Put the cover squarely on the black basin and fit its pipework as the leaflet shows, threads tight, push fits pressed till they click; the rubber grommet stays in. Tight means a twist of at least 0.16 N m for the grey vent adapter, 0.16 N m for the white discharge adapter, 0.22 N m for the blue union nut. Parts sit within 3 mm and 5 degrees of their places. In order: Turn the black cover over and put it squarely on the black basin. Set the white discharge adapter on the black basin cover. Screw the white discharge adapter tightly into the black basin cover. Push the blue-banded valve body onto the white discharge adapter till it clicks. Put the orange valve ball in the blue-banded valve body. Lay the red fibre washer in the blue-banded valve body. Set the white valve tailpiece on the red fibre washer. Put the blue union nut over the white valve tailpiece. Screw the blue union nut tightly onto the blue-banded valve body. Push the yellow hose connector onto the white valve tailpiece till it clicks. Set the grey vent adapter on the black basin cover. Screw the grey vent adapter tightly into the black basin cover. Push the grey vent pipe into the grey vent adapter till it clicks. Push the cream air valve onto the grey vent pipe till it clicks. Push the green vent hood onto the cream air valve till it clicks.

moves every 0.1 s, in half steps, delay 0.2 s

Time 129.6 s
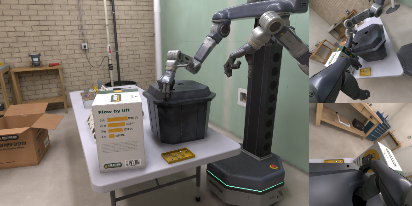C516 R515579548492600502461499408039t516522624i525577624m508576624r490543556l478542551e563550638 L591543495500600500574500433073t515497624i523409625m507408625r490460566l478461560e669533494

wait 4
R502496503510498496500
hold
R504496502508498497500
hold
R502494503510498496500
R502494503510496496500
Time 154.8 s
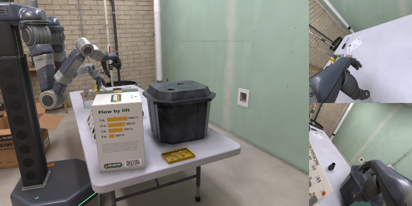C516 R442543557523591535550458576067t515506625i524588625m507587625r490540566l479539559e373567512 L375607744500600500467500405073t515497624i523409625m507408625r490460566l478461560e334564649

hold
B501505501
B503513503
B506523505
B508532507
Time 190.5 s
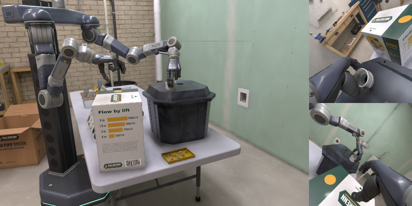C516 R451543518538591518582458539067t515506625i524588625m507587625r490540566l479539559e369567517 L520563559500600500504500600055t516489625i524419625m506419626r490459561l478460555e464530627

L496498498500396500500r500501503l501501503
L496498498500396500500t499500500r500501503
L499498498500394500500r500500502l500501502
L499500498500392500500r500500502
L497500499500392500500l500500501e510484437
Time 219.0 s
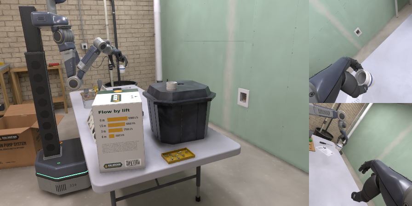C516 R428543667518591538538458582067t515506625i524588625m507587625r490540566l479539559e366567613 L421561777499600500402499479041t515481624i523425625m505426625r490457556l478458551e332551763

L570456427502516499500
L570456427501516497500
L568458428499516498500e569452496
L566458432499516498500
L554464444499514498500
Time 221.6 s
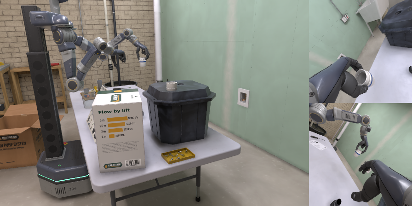C516 R439543643522591536548458577067t515506625i524588625m507587625r490540566l479539559e371568599 L476542715500600500402500520041t515482624i524425625m507426625r490457556l478458551e384530747

B526443427
B527441426
B527440425
B526442427
B525445431
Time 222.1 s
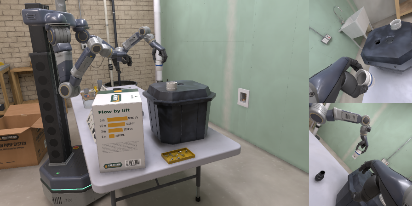C516 R453543585531591528567458561067t515506625i524588625m507587625r490540566l479539559e375568563 L508541645500600500411500546041t515482624i524425625m507426625r490457556l478458551e428530702

B524450436
B521456444
B517464453
B514472463
B510481474
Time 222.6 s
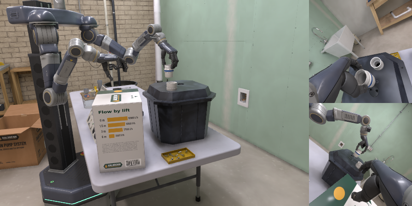C516 R451543530537591520580458543067t515506625i524588625m507587625r490540566l479539559e370568528 L519541575500600501425500566041t515482624i524425625m507426625r490457556l478458551e456530649

B505490487
hold
hold
hold
hold
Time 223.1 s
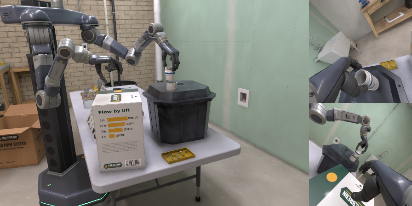C516 R448543517539591518582458537067t515506625i524588625m507587625r490540566l479539559e366568517 L519541557500600501430500571041t515482624i524425625m507426625r490457556l478458551e462530630

hold
hold
hold
hold
L505506504
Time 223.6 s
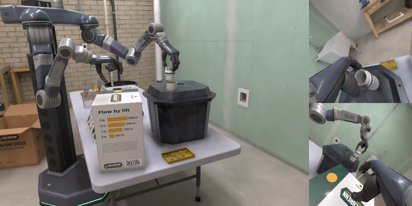C516 R448543517538591518583458537067t515506625i524588625m507587625r490540566l479539559e366568517 L519541557500600500430500571041t515482624i524425625m507426625r490457556l478458551e462530630

L512516504
L509524504
L503528501
L500528500
L498522501
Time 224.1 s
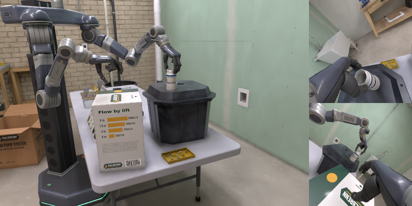C516 R448543517538591518583458537067t515506625i524588625m507587625r490540566l479539559e366568517 L521546558500600500430500571041t515482624i524425625m507426625r490457556l478458551e462531631

L497514502
hold
hold
hold
L497512499
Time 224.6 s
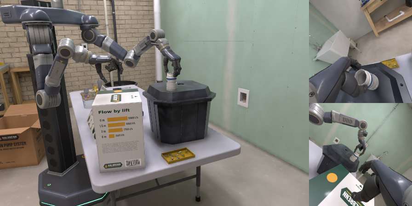C516 R448543517538591518583458537067t515506625i524588625m507587625r490540566l479539559e366568517 L521549558501600500430500571041t515482624i524425625m507426625r490457556l478458551e460534631

L497522499
L498530501
L498536501
L498544501
L498544501
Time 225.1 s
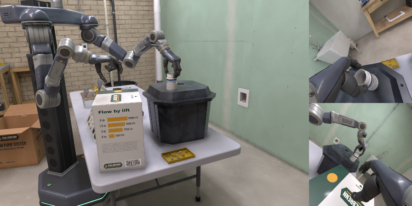C516 R447542517539591517582458538067t515506625i524588625m507587625r490540566l479539559e366567517 L521551558501600500430501571041t515482624i524426625m507426625r490457556l478458551e459535631

L496540500
hold
hold
L497528502
L497518502t503472493i499513497m499512497
L496510500t501490498i500505499m500504499
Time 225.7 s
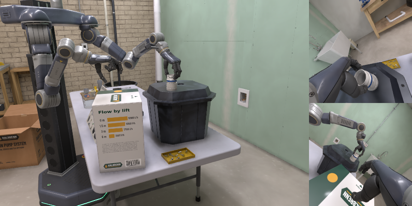C516 R447542518539591517582458538067t515506625i524588625m507587625r490540566l479539559e366567517 L521553558503600499430503571041t514483624i524427625m507427624r490457556l478458551e458537631

L496502500t500501500i500499500m500499500
L496500500t500502500i500498500m500498500
Lt500503500i499497500m500497500
Lt500503500i500496500m500496500
Lt501507500i500491500m500489501r500500503l501502502
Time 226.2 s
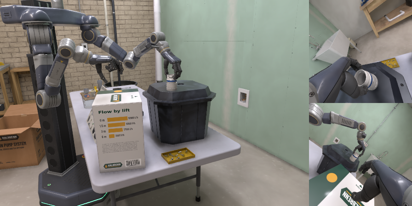C516 R448543517538591518583458537067t515506625i524588625m507587625r490540566l479539559e366568517 L521553558500600500430500571045t514486624i524425625m506425624r490457556l478458551e459536631

Lt501505500i500493500m500492501r500501504l500501503
Lt501503500m500496501r500502507l500502506
L498490501t500499500r500501504
L498462501t500499500r499500503l500500503
L497442514r500500502l501500502
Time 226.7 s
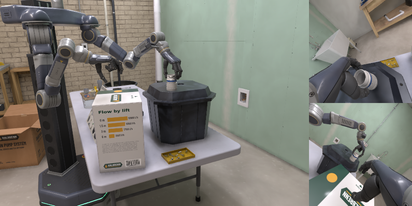C516 R448543517539591517583458537067t515506625i524588625m507587625r490540566l479539559e366568517 L521553558500600500430500571061t515492624i524416625m506415625r490459561l478460555e459536631

L496446545500498500500r500500502e510480527
L496462579500496500500t500494500i500506500m500505500r500501503l501501502
L494484599500494500500
L492502607500494500500t500495500i500505500m500505500
L493508609501494502500t499500500i500500501m500501500
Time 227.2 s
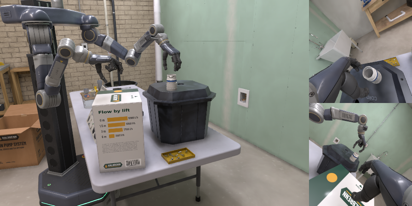C516 R448543517539591518582458538067t515506625i524588625m507587625r490540566l479539559e366567517 L521542567501600500428500570057t515490624i524417625m506417625r490459565l479461559e460532636

L492508607501492502500t500490499i500505500m500505499r500500499l500499499
L487506606500492500500t500497500i500502500m500503500r500500499l500499500e465522553
L482506606500494500500t501488499i499507499m500507499r500500499l500500499e462520552
L475506606501494502500t500503500i500499500m500500501r500500501l500500501
L467506601501492502500
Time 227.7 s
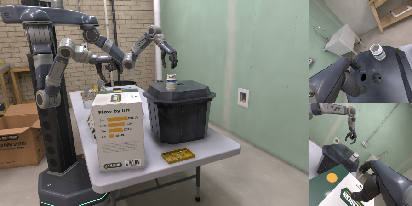C516 R448543517538591518583458537067t515506625i524588625m507587625r490540566l479539559e366567517 L518543597501600500424501565041t515480624i524424625m506424625r490460566l479461559e451540651

L461506598500492500500
L452506597500494500500m500499500
L443506593501494502500
L437506587501492502500l500500499
L431506582500492500500
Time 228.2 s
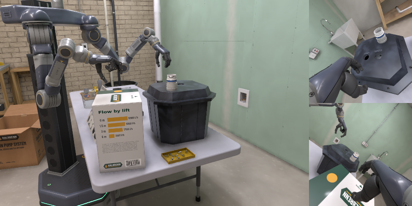C516 R448543518538591518583458538067t515506625i524588625m507587625r490540566l479539559e366568517 L509545625501600500420501560044t515483624i524424625m506424626r490460567l478461560e437547662

L426506578501492502500e440522514
L425506576501492502500e441518511
L422506575501492502500e437514516
L422504575501492502500e435510517
L422504575500494500500e443510508
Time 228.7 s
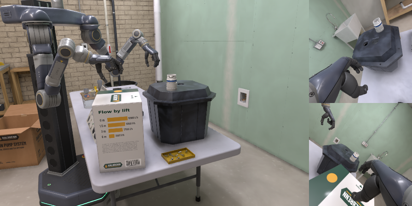C516 R448543518538591517582458538067t515506625i524588625m507587625r490540566l479539559e366567517 L490547648501600500415501553044t515483624i524424625m506424626r490460567l478461559e420554666

L422506575498494501500
L426510566499494503500
L436526538501494502500
L454540513
L477538501
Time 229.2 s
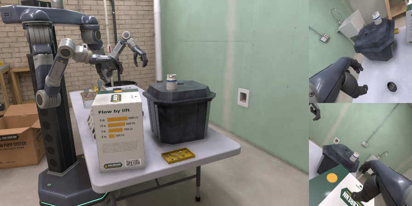C516 R448543518538591517583458538067t515506625i524588625m507587625r490540566l479539559e366568517 L469549669500600499412501547044t515483624i524424625m506424626r490460567l478461559e405558666

L492528498
L498514501
hold
hold
hold
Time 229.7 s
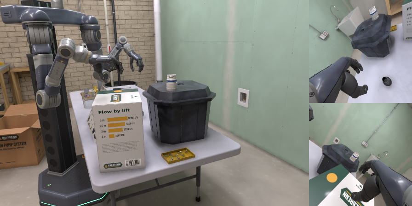C516 R448543517538591517583458538067t515506625i524588625m507587625r490540566l479539559e366568517 L463558670500600500411500546044t515483624i524424625m506424626r490460567l478461559e399563657

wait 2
B499503503
B496509510
L498500501 B492517519
B487525528
B484533536
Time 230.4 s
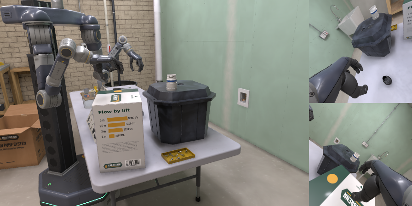C516 R449543520538591518582458538067t515506625i524588625m507587625r490540566l479539559e367568518 L462557673500600500411500545044t515483624i524424625m506424626r490460567l478461559e398563660

B480539544
B477545550
B474549556
B472553561
B470557565
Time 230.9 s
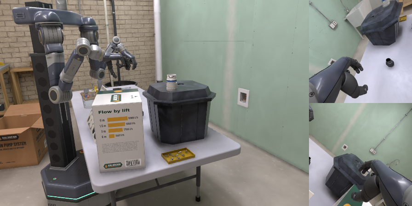C516 R454543555535591524575458550067t515506625i524588625m507587625r490540566l479539559e373568541 L444558708500600500405500531044t515483624i524424625m506424626r490460567l478461559e383563686

B469559567
B468560568
B468560568
B469559567
B470556565
